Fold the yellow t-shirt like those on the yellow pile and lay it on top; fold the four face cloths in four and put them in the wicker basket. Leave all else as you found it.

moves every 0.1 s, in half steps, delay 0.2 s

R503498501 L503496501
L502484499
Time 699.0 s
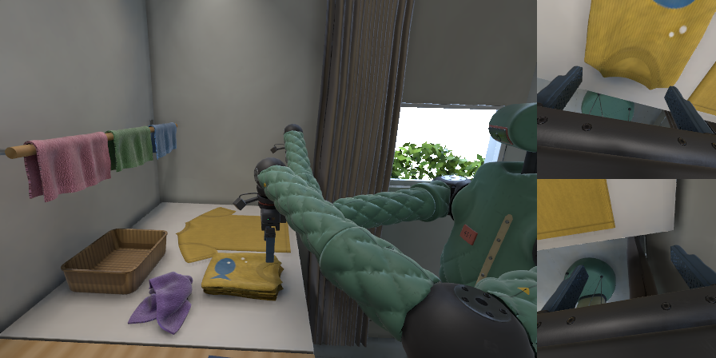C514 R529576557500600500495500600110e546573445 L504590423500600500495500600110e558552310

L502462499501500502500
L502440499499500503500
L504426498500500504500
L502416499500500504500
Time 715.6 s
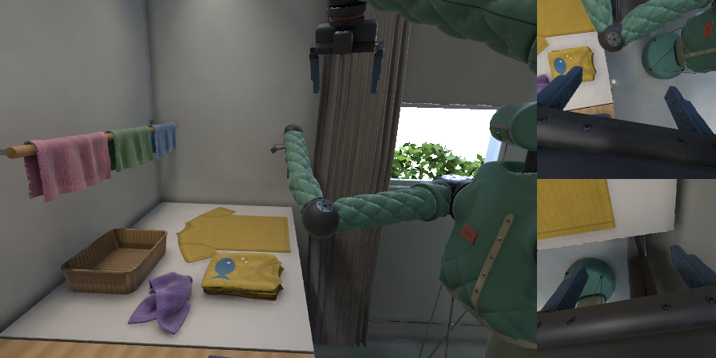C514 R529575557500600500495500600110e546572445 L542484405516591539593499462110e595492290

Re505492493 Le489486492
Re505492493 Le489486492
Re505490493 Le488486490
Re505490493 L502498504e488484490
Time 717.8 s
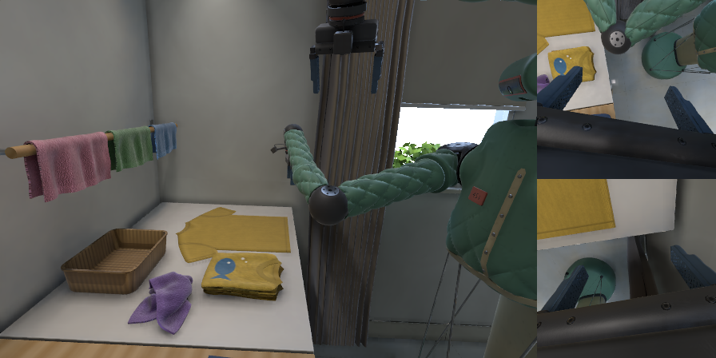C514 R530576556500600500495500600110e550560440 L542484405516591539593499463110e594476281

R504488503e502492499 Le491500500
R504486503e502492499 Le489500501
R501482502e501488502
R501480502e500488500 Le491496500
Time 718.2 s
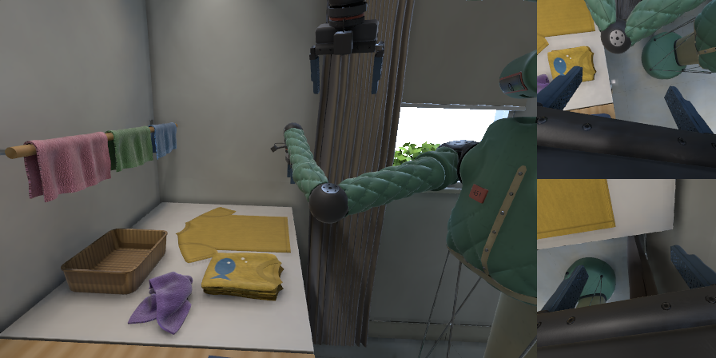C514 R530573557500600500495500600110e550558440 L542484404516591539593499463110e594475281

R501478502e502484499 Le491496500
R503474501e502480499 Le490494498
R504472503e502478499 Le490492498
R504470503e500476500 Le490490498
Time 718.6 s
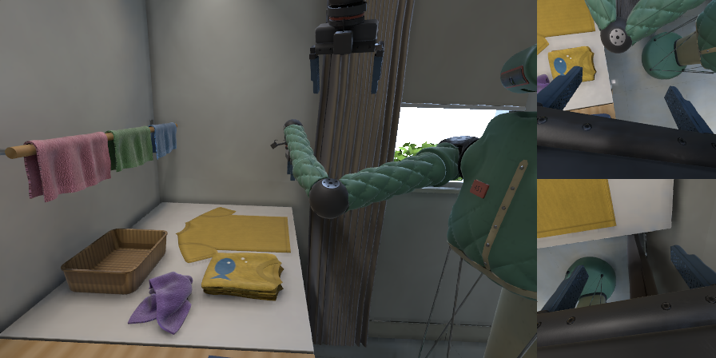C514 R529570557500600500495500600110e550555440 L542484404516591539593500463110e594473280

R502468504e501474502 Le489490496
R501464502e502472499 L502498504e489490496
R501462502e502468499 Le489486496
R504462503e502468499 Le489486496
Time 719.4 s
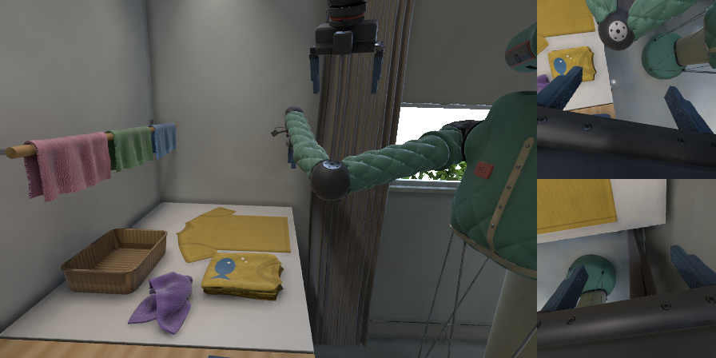C514 R529556556500600500495500600110e550541440 L542484404516591539593500463110e593466277

R504454503e500462500 Le489484496
R504452503e500460500 Le489484496
R501450502e500458500 Le489484496
R501452502e500462500 Le489484496
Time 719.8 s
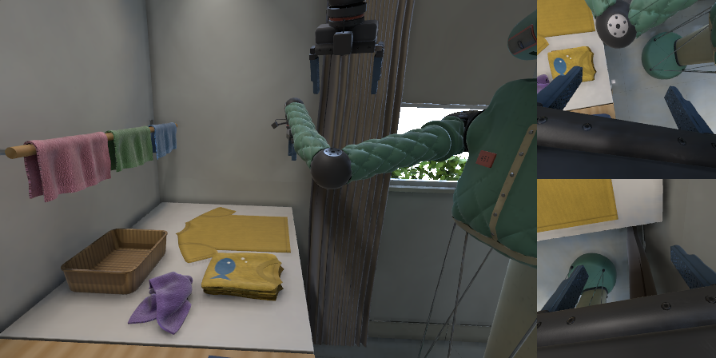C514 R529547557500600500495500600110e550533440 L542485404516591539593499462110e593461275

R504456503e502464499 Le490484498
R504458503e502464499 Le490484498
R504460503e502464499 Le488484499
R502456504e502462499 Le488482499
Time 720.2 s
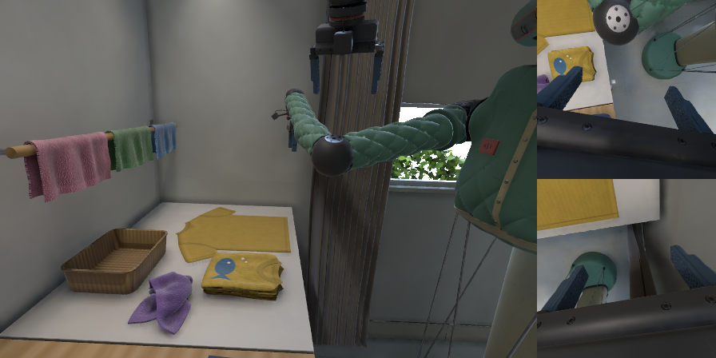C514 R529537556500600500495500600110e550524440 L542485404516591539593499463110e592456274

R502454504e502460499 Le490482498
R504456503e502462499 L504498503e490482498
R504454503e502462499 Le490482498
R504452503e502460499 Le488480499
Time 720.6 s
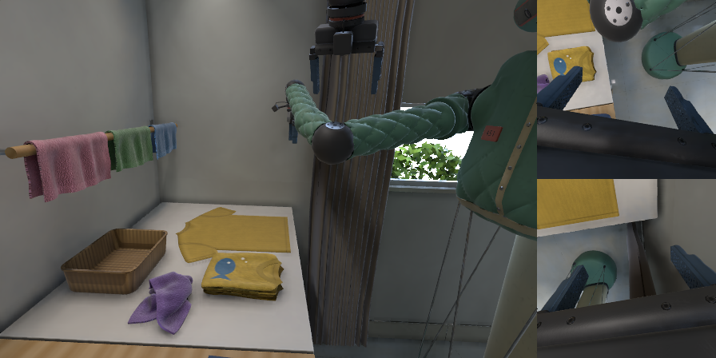C514 R529528557500600500495500600110e550515440 L542485404516591539593500463110e592451273

R502450504e500458500 Le489482501
R501458502e502464499 Le489484501
R501458502e502464499 Le489484501
R504458503e502464499 Le489482501
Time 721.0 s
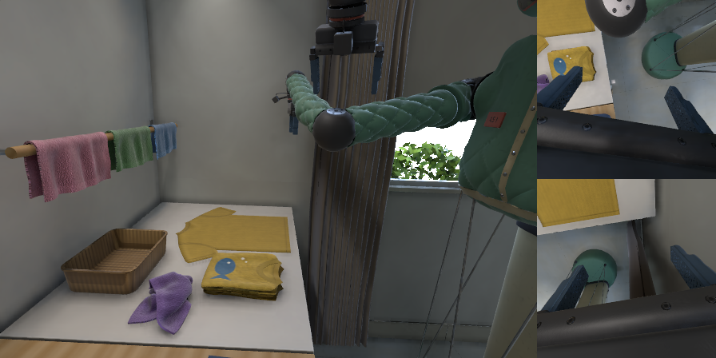C514 R529518556500600500495500600110e550504441 L542485404516591539593499463110e591444272

R504456503e502462499 Le489482501
R504456503e502460499 Le489482501
R504456503e502460499 Le490482503
R504456503e500464500 Le488484504
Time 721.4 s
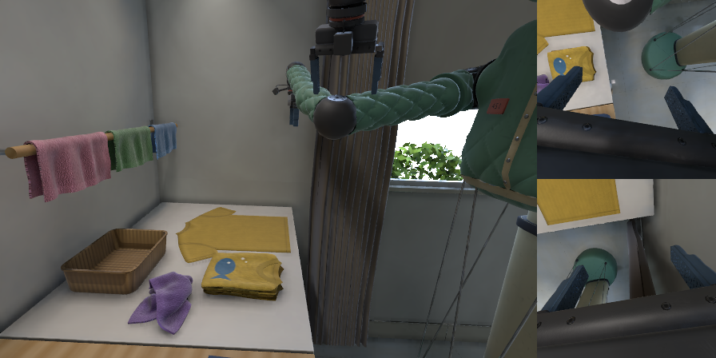C514 R529510556500600500495500600110e550495440 L542485404516591539593499463110e591439271

R502458504e500466500 Le488486504
R502460504e502468499 L504496503e488486504
R502462504e502466499 Le488482504
R504464503e504466498 Le488482504
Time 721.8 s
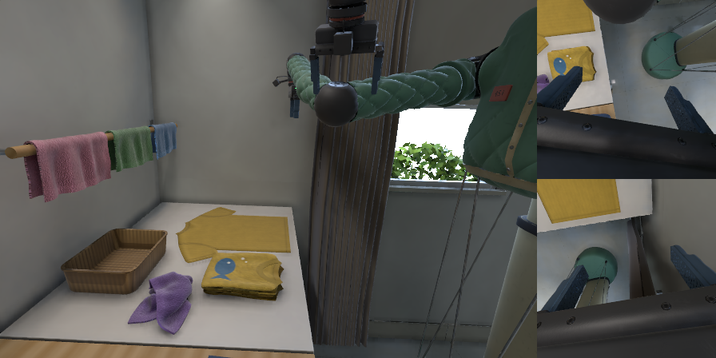C514 R529502556500600500495500600110e550489440 L542485404516591539593499463110e590436271

R504468503e503466496 Le488482504
R504468503e502470499 L502496504e489486505
R504470503e502476499 L502496504e489490505
R502472504e500480500 Le488494504
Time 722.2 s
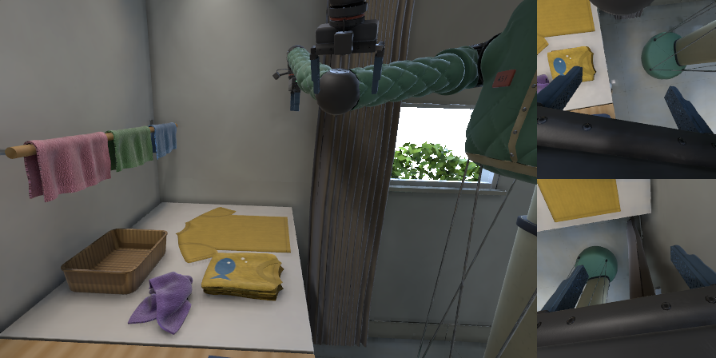C514 R529494556500600500495500600110e550479440 L542484404516591539593499463110e589429270

R502476504e502482499 Le491494505
R502478504e502484499 Le491494505
R504480503e501484497
R504482503
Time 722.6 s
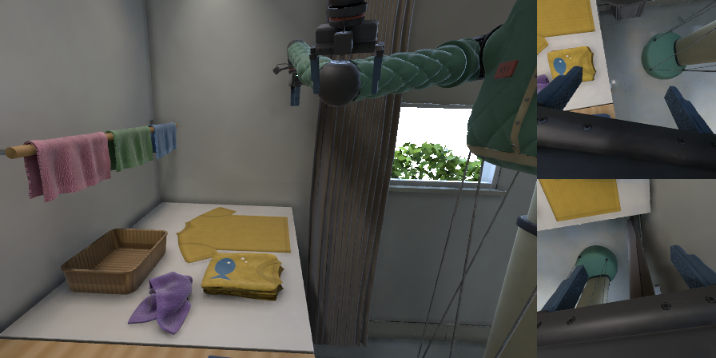C514 R529490556500600500495500600110e550475440 L542485404516591539593499463110e589427270

R504486503e500494500 L504496503e491502505
R502488504e503496501 Le494500505
R502492504
hold
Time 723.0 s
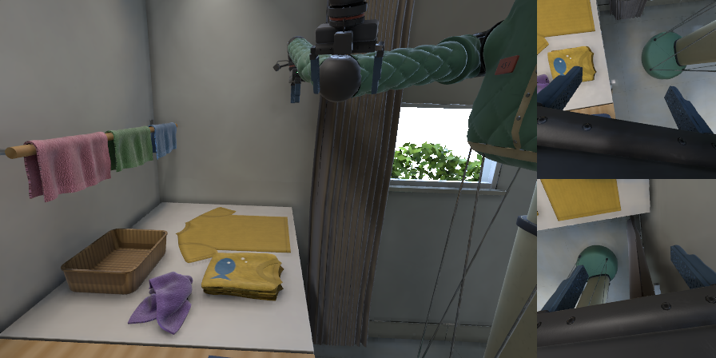C514 R529487556500600500495500600110e550472440 L542484404516591539593500463110e589426270

hold
R504496503
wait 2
L500512496499488498500
L497528486498476496495
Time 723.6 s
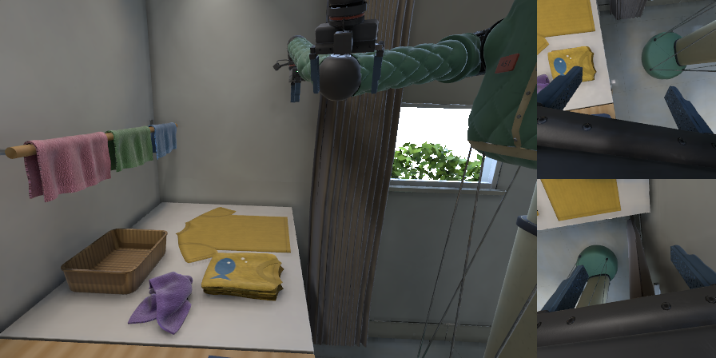C514 R529487556500600500495500600110e550472440 L542484404516591539593499463110e589425270

L496538479495468496500e507512492
L495536480495468494496e505508493
L494536483495468494500e501510497
L495536485495468496500e504512494
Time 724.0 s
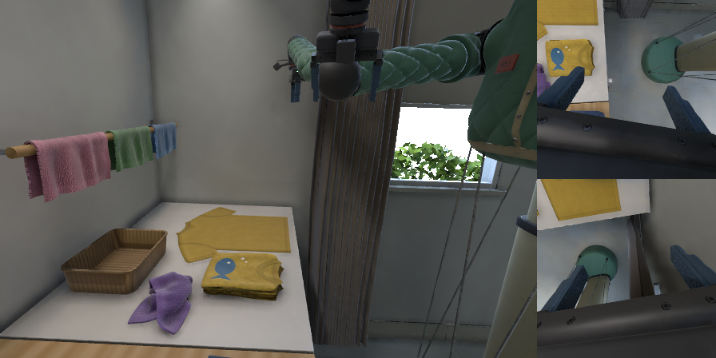C514 R529487556500600500495500600110e550471440 L541491401512591539598496479103e591426267

L495536482495468496500
L495536480495468496496
L495536480495470494500
L495536482495470494500
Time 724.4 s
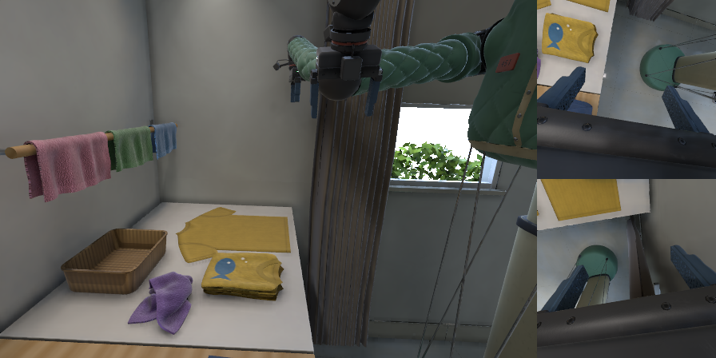C514 R529487557500600500495500600110e550471440 L539499397507592539600492502099e594428265

L495538482495468494500
L497538481495468496495e497508504
L497534481495470496500
L495534480494468496500
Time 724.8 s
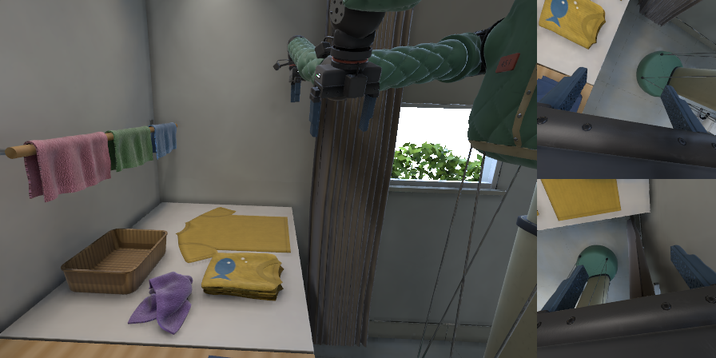C514 R529487556500600500495500600110e550471440 L538507392503593537596487525094e595430263

L495538480493468495500
L495536480495468494496
L496536479495468496500
L496536479495468496500
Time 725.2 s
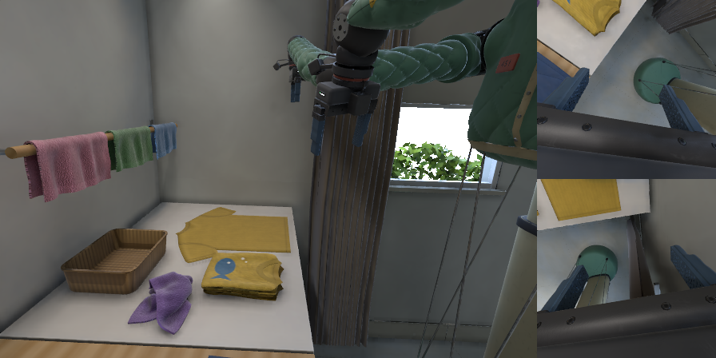C514 R529487556500600500495500600110e550471440 L536514388498594534589486543094e596430263

L497538481495470494500e488510508
L495538482495468494495
L495536482495468496500
L496538479495468496500
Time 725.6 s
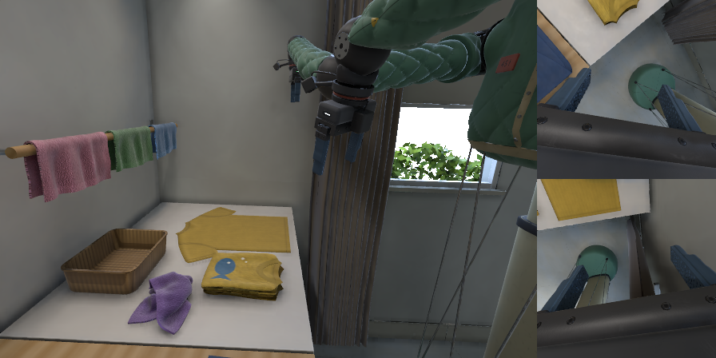C514 R529487556500600500495500600110e550471440 L535524383495595529574484565085e596433262

L496536479495470496500
L496536479495470494496
L496536479495468494500e487510509
L496536479495468496500
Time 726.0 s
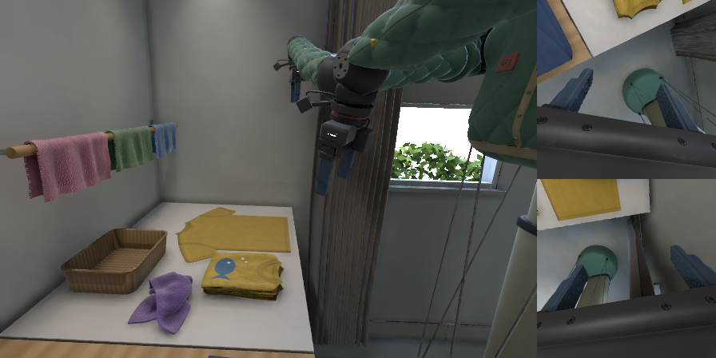C514 R529487556500600500495500600110e550471440 L534532379492596525557484580081e597436261

L497536481495468496500
L497538481495468494495
L497536481495470494500
L496536479494470496500
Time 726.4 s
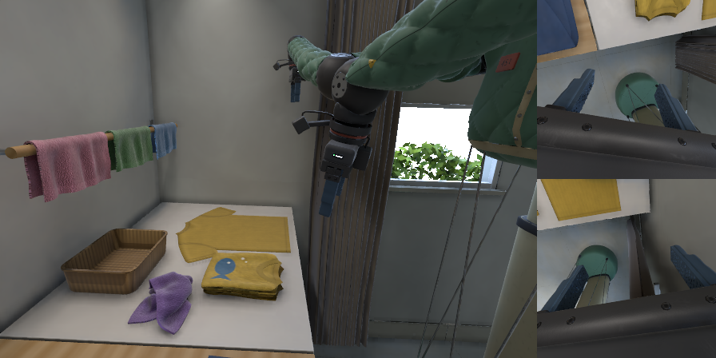C514 R529487556500600500495500600110e550471440 L532540374491598520536484592076e596438262

L496536479494468496500
L498536479495468494496e484516513
L498536479495468494500
L496536479495468496497
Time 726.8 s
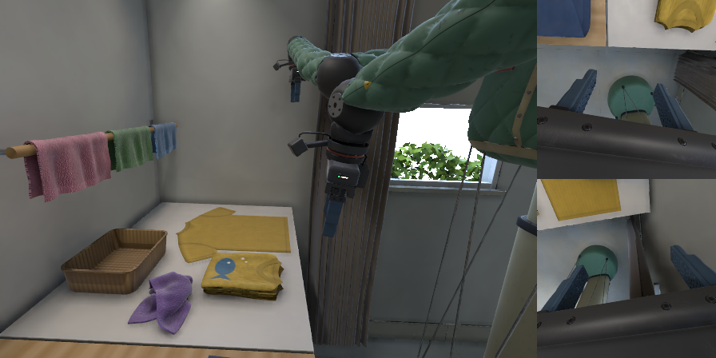C514 R529487556500600500495500600110e550471440 L531547370491598515517487598076e595441262

L497538481495468496500
L499536480495470496500
L498536479495470494500
L496534479495468494496e481520516
